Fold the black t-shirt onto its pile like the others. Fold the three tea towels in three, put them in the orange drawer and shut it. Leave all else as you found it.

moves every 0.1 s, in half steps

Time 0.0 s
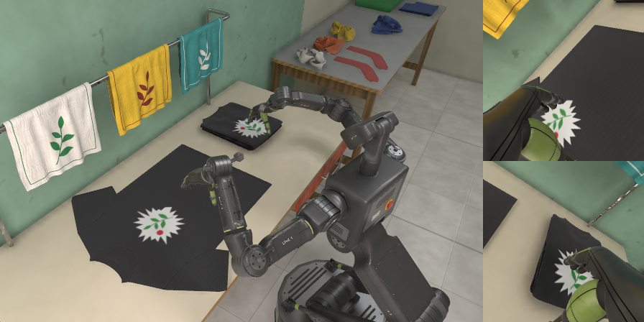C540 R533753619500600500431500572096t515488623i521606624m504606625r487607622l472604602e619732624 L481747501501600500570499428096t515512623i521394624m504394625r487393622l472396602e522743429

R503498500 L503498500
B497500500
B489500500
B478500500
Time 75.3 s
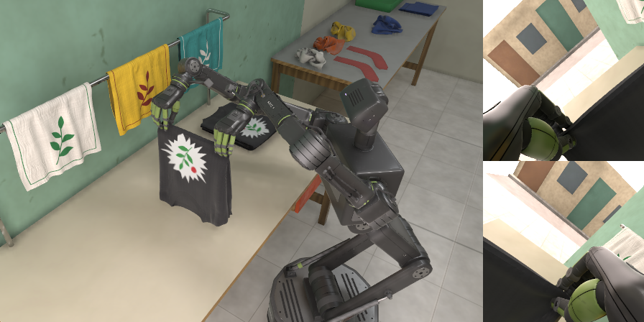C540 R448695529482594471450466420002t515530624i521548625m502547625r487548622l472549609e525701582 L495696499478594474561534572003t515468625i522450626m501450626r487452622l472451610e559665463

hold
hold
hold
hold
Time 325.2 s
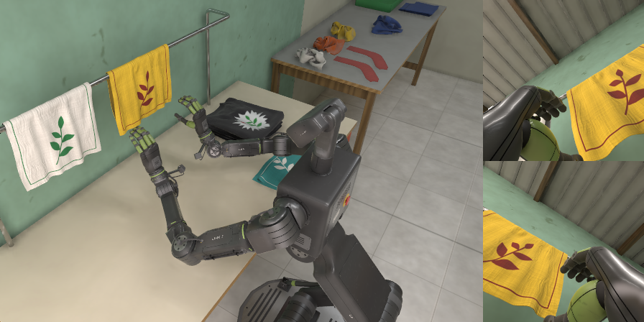C540 R449719596415466540531406485066t515506624i521587626m504587625r487588622l472589609e559758590 L418720544425466557473594521067t515494625i521412625m504413625r487412622l473411609e475759451

hold
hold
hold
hold
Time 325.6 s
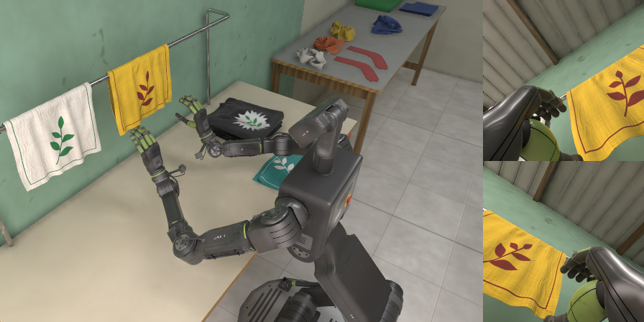C540 R450719596415466540531406485066t515506624i521587626m504587625r487588622l472589609e559758590 L419720545425466557473594521067t515494625i521412625m504413625r487412622l473411609e475759451

R496498501 L494500503
R491496505500502500500 L490500507500502500500
R485496511 L484502512
R480496513 L478502517500502500500
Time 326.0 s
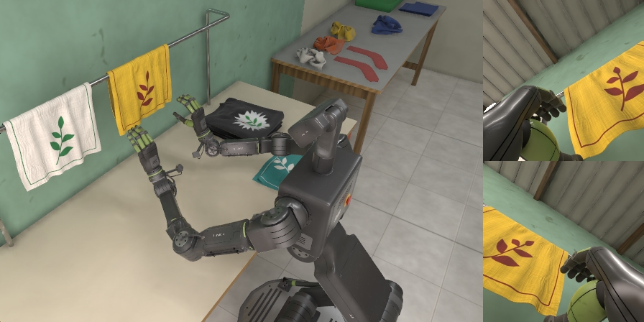C540 R447719598415466541531406485066t515506624i521587626m504587625r487588622l472589609e556757589 L415721547426466558473594521067t515494625i521412625m504413625r487412622l473411609e475758454

R475494514500502500500 L474500519
R474492516 L474500519
R475494514 L475496517
R475492514 L475494517
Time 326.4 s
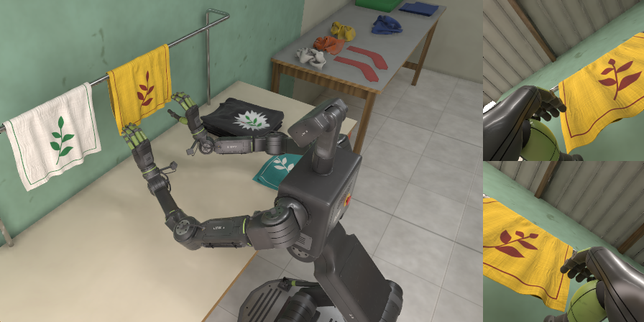C540 R441718602416466541530406485066t515506624i521587626m504587625r487588622l472589609e550754586 L409721551426466558473594521067t515494625i521412625m504413625r487412622l473411609e475754462

R474488516 L477490516
R475484514 L478486515
R483478511 L483478511
R488472508 L490472507
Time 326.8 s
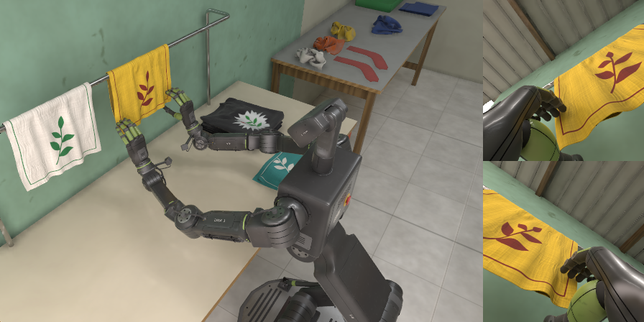C540 R435714605415466541531406485066t515506624i521587626m504587625r487588622l472589609e544749582 L404718554426466558473594521067t515494625i521412625m504413625r487412622l473411609e475749470

R496472504 L497474503
R501480501 L501480499
R503488500 L503486497
hold
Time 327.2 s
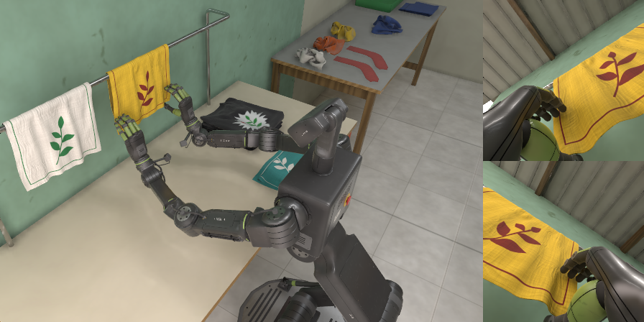C540 R435711606415466541530406485066t515506624i521587626m504587625r487588622l472589609e543747582 L403714555426466558473594521067t515494625i521412625m504413625r487412622l473411609e474747470

R503496497 L503496497
hold
hold
hold
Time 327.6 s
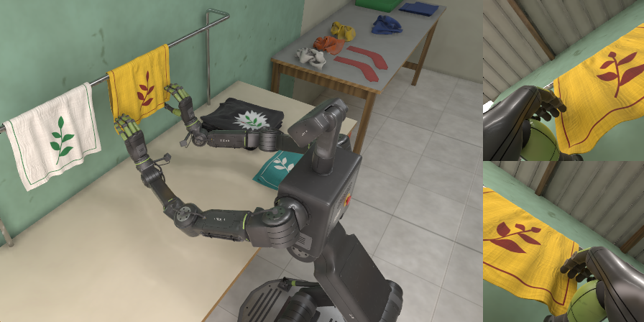C540 R435711605416466541530406485066t515506624i521587626m504587625r487588622l472589609e543747582 L403714555426466558473594521067t515494625i521412625m504413625r487412622l473411609e474747470

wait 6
Rt500501500i500499500m500499500r500499500 Lt500499500i500502500m500501500r500501500
R503498497t500505500i500495500m500495500r500495500l500496500 L503498497t500495500i500505500m500505500r500505500l500503500
R503500497 L503500497i500505500l500503500
Rt500505500i500495500m500495500r500495500l500497500 L503502497t500496500i500505500m500505500r500505500l499502500
R504500499t500504500i500495500m500495500r500495500l500496500 Lt500496500i500505500m500505500r500505500l499498499
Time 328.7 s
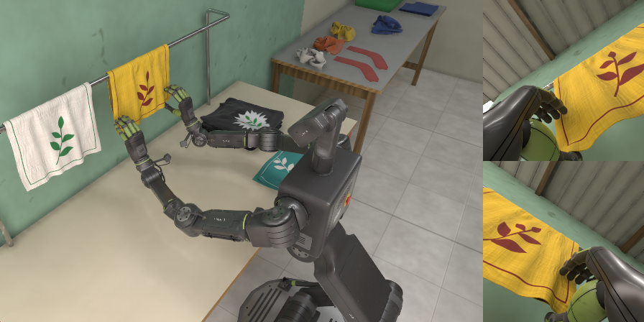C540 R435711605415466541530406485057t515510624i521582626m504582625r487583622l472585609e543747582 L403715555426466558473594521057t515490625i521418625m504417625r487417622l474418611e474747470

R504500499t500504500i500495500m500495500r500495500l500495500 L504500499t500496500i500505500m500505500r500505500l499497498
R506500497t500504500i500495500m500495500r500495500 L504500499t500496500i500505500m500505500r500505500l499492498
R504500496t500504500i500495500m500495500r500495500l500496500 L503500497t500496500i500505500m500505500r500505500
R504500499t500504500i500495500m500495500r500495500l500496500 L504500496t500496500i500505500m500505500r500505500
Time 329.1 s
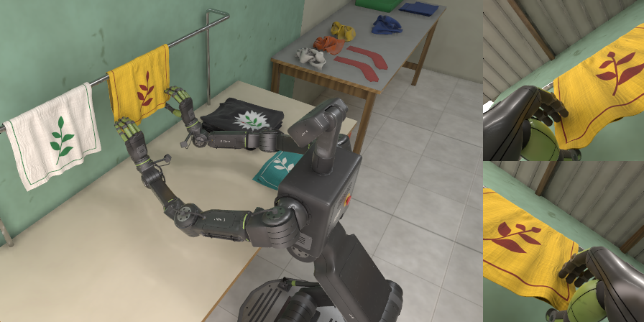C540 R435712605416466541530406485046t516515624i521576626m504576625r488577622l472580609e543747583 L404715555426466558473594521047t515485625i521424625m504424625r487423622l473412610e475747470

R503500497t499504500i500495500m500495500r500494500l500496500 L504502496t500496500i500505500m500505500r500505500
R503500497t499504500i500494500m500495500r500494500l500496500 Lt500495500i500505500m500505500r500505500
R503500497t500504500i500494500m500495500r500494500l500496500 L504500499i500505500m500505500r500505500
R504500499t500505500i500494500m500495500r500494500l500496500 L504500499t500496500i500505500m500505500r500505500
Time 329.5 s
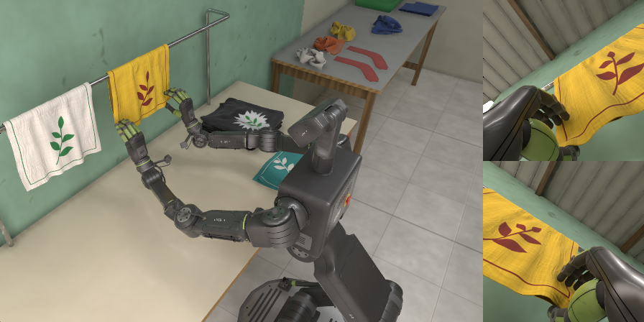C540 R435713605416466541530406485035t515520624i521569626m504570625r488570622l472575609e543747582 L404716554426466558473594521035t515480625i521430625m504430625r487429622l472410609e475748470

R504502499t500505500i500494500m500495500r500494500l500496500 L503500497t500496500i500505500m500505500r500506500
Rt500505500i500494500m500495500r500494500l500495500 L503500497t500495500i500505500m500505500r500506500
R503500497t500505500i500494500m500495500r500494500l500495500 L503502497t500495500i500505500m500505500r500506500
R503500497t500505500i500494500m500495500r500494500l500495500 Lt500495500i500505500m500505500r500506500
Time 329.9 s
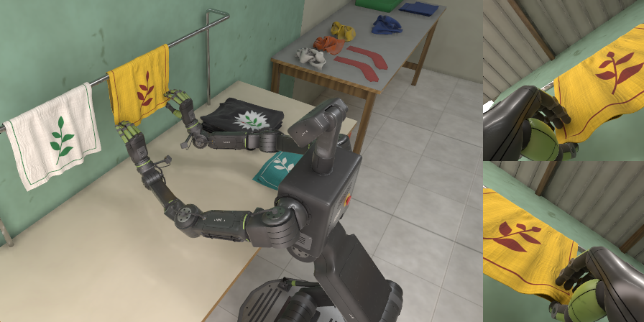C540 R435713605416466541530406485023t515525625i521562626m504564625r488562622l472569609e544748582 L404717554426466558473594521024t516475625i521436625m504436625r488436622l472410609e475748470

R503500497t500505500i500494500m500495500r500494500l500494500 L504500499t499495500i500505500m500505500r500506500
R503500497t500505500i500494500m500495500r500494500l500494500 L504500499t499495500i500505500m500505500r500506500
R506500497t500505500i500494500m500495500r500494499l501494500 L503500497t500495500i500505500m500505500r500506500
R506500497t500505500i500493500m500495500r500494499l501494500 L503500497t500495500i500505500m500505500r500506500
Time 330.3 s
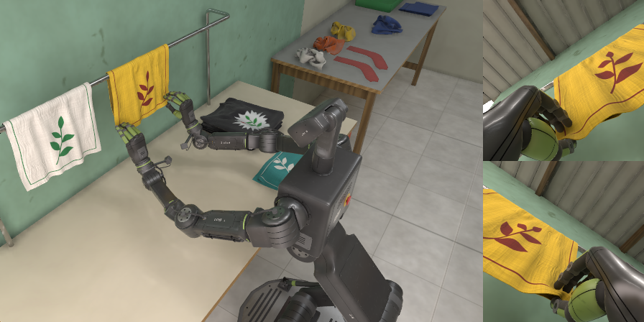C540 R436714605415466541530406485010t515531625i521555626m504557625r487555622l472562609e544748582 L404718554426466558473594521012t515469625i521442626m504442625r488444622l472410609e475748470

Rt500506500i500493499m500495500r500494500l500494500 Lt500495500i500506500m500505500r500506500
R501498499t500506500i500494499m500495500r500495500l500494500 L503498497t500495500i500506500m500505500r500506499
Rt500506500i500496499m500495500r500496500l500494500 Lt500495500i500506500m500505500r500506499
Rt500507500m500494500l500494500 Lt500495500i500506499m500505500
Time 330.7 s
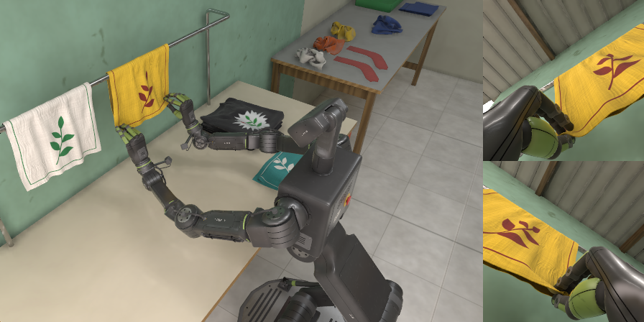C540 R436714605415466541530406485000t515536625i521549625m504552626r487548622l472554610e544748582 L404718554426466558473594521000t515464625i521449626m504448625r488451621l472410609e475748470

Rt500508499m500495499l500495500 Lt500495500m500505500r500502500
Rt500508499 Lt500493500
Rt501518493i498490496m500495497 Lt500491499
Rt503532486i497482492m501491495 Lt501489496i499505498m500503498
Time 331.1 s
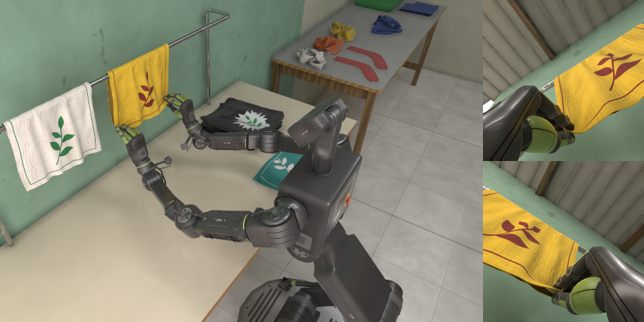C540 R436714605416466541530406485000t516538626i522551626m504550626r487547622l472549610e544748582 L404718554426466558473594521000t515462626i521449626m504451627r488453621l472410609e475748470

Rt505541477i497476488m501488493 Lt503475489i498514494m501508495
Lt505463480i497521490m501512493l501501500
R504496499 Lt506460478i498523489m501512493
R506496497 L506496497l500501500
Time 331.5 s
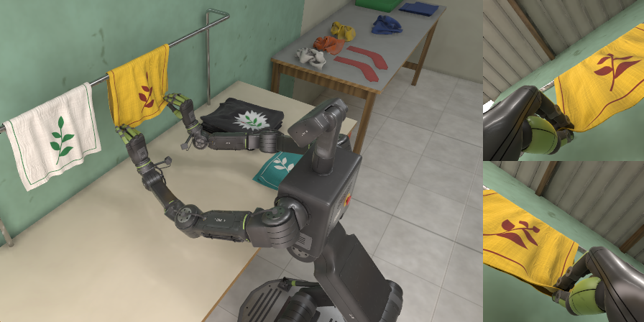C540 R436714605416466541530406485000t517540625i522550626m508550626r487547622l472549610e544748582 L404718554426466558473594521000t515459625i522450626m506452626r488453621l473411609e475748470

Lt505462479l500502501
hold
hold
Ll500499500
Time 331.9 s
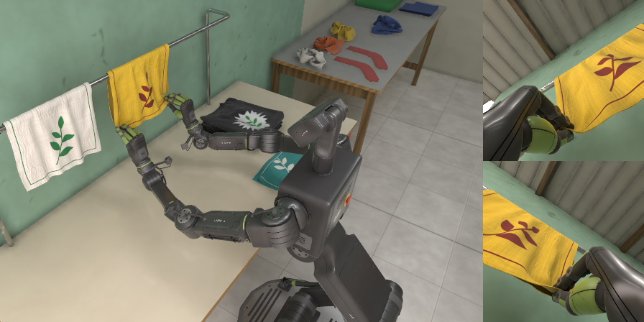C540 R436714605416466541530406485000t517540625i522550626m508550626r487547622l472549610e544748583 L404718554426466558473594521000t515458625i521449626m505452626r488453621l472413610e475749469

hold
R506496495 L506496495
R520494490 L518490487499500499500
R536490483497500497500 L529484476497500497500
R553480476497500494500 L546472464497500494500
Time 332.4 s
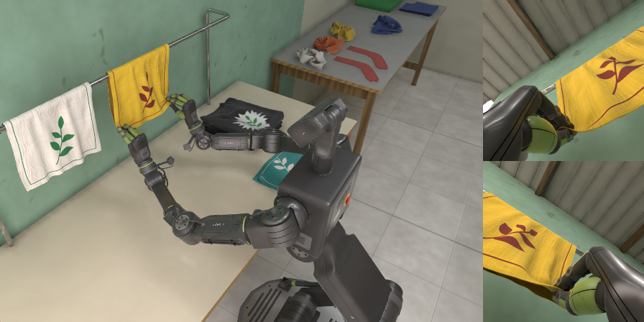C540 R439714603415468542529405486000t517540625i522550626m508550626r487547622l472549610e549751586 L407716552425468558474595520000t515458625i521449626m505452626r488453621l472412610e474751462

R564470469496500493500 L557460459496500493500
R562460467496500490500 L558448460492502491500
R557450467495500488500 L555440466491502490500
R548438470494500487500 L551434470491500490500
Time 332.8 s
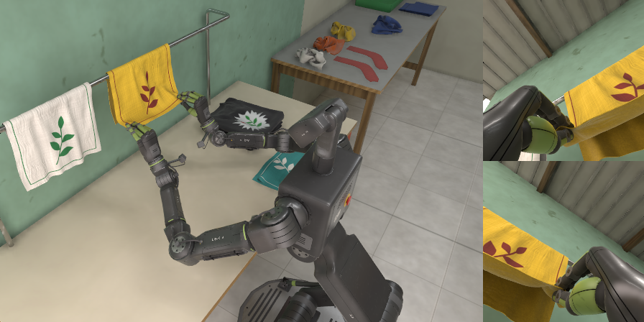C540 R452706596413476543522403490000t517540625i522551626m508550626r487547622l472549610e562756594 L419707544423477560482597515000t515458625i521449626m505452626r488453621l472412610e473756446

R541430474494500487500 L544430474491500490500
R536424478494500487500e512480519 L536426478491500490500
R533420480494500484500e505464523 L533424480491500487500
R529418482494500484500e497452524 L530422483491500487500e478452488
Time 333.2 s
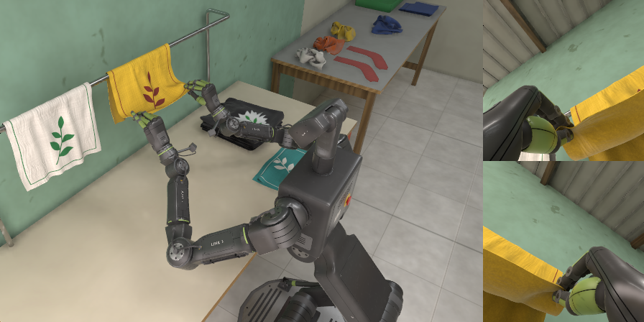C540 R460691591411488544511401495000t516540625i522551626m508550626r487547622l472549610e566752598 L427692539422488561491599508000t515458625i521449626m505452626r488453621l472412610e471754442

R523420484492500483500e495440524 L526418484488500487500e472432487
R520418487491500481500e490426522 L520418487487500485500e472422490
R517418489491500481500e489420521 L516418488487500482500
R510416493491500481500e487416515 L512416492487500482500
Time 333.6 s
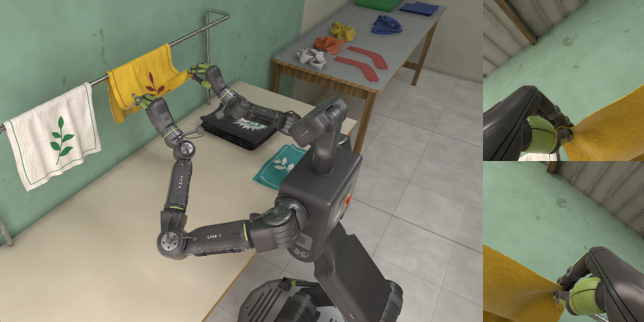C540 R465673589410502544498400501000t516540625i522551626m508550626r487547622l472549610e564737603 L431674536421503562502600498000t515458624i521449626m505452626r488453621l472412610e465738440

R504414496490500480500e481410506 L507414496487500482500
R503414497488498478500 L504412499485500481500
R501420499491498478500 L504420499485502481500
R503434497492500483500 L504434499489502485500
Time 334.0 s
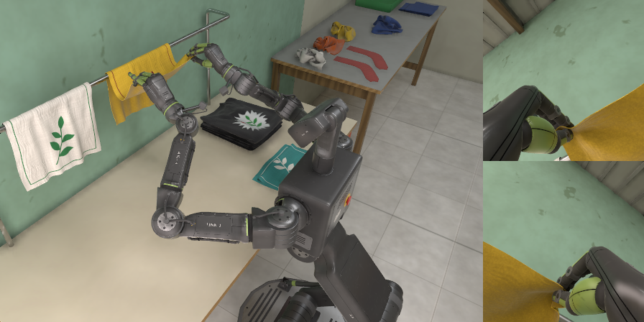C540 R465656588412520543482402508000t517541625i522551626m508550626r487547622l472549610e560717603 L432657536423520560516598487000t515458624i521449626m505452626r488453621l472412610e463717442

R503452497495500488500 L504452499493500490500
R501474499497500494500 L503474500496500496500
hold
hold
